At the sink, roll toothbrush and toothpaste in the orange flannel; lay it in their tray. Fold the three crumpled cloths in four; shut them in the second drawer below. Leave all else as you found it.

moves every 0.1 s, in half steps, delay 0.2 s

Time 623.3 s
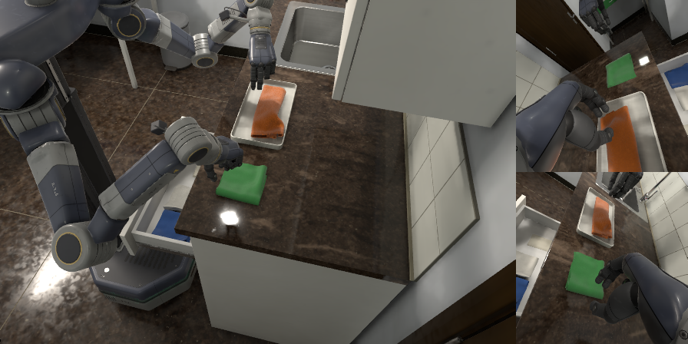C552 R484676385499600498549502587029t515525624i524569625m506569625r490540566l479539559e420668330 L505676473500600491489509599026t515474624i524433625m506433625r490460566l479461560e459683524

R479492430514520489500
R480494435513518490500
R483496438513518490500
R483496442511516492500
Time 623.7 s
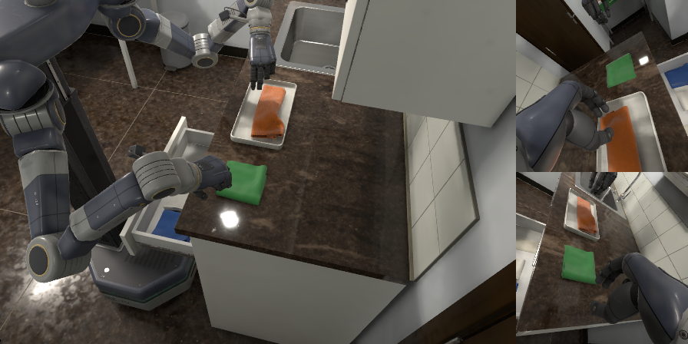C552 R480674370508599509561488579029t515525624i524569625m506569625r490540566l479539559e405675327 L505676473501600491489509599026t515474624i524433625m506433625r490460566l479461560e459683524

R484496449510514493500
R488496461508512494500e472508503
R492496473504508495500
R495498486500504497500
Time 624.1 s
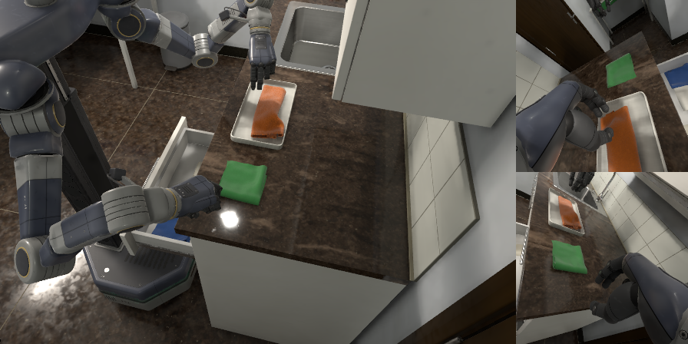C552 R477674357516597517569477569029t515525624i524569625m506569625r490540566l479539559e396681329 L505676473501600491489509599026t515473624i524433625m506433625r490460566l479461560e459683524

hold
hold
hold
hold
hold
